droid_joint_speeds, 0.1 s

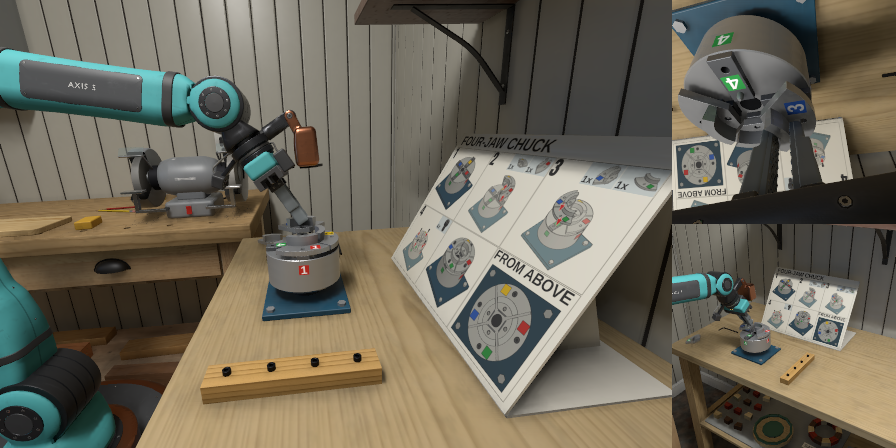R joints -2 -17 117 -6 49 1, 595 6 987, 53 -6 -85, -5 99 -10, 12. Camera 646 -569 1134, 2 96 -28, 100 -3 -4

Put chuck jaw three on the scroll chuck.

[-0.03, 0.02, 0.05, -0.09, -0.04, 0.16, 1.00]
